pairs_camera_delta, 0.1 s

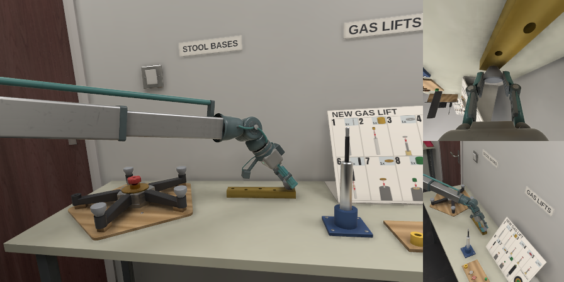R 252 131 838, 63 73 26, -22 -15 96, 37. Base. Camera 343, -7 -98 -17

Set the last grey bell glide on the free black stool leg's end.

position x=+0 y=-6 z=-1 grip=-10 | base forward=+0 left=+0 turn_left=+0.0
